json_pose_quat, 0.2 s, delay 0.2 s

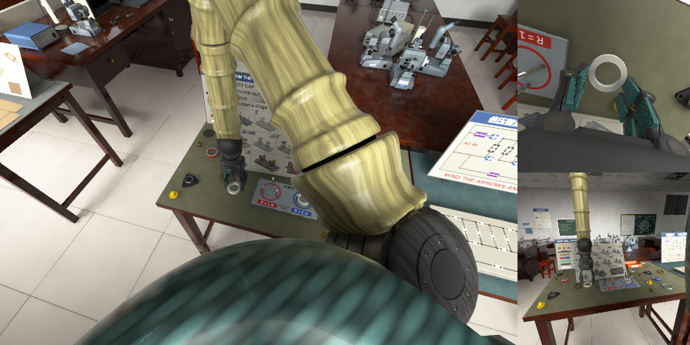R 578 -293 56, 0 0 -100, 81 59 0, 55. Base. Head -38 54. Camera 108 -46 832, 47 -36 -81, -62 -79 0
{"arm": {"position": [0.578, -0.293, 0.056], "rotation": [0.000, -0.452, -0.892, -0.002], "gripper": 0.055}, "base": [0.000, 0.000, 0.000], "head": [-0.663, 0.937]}

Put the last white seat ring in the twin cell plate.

{"arm": {"position": [0.528, -0.364, 0.101], "rotation": [0.002, -0.452, -0.892, 0.001], "gripper": 0.046}}
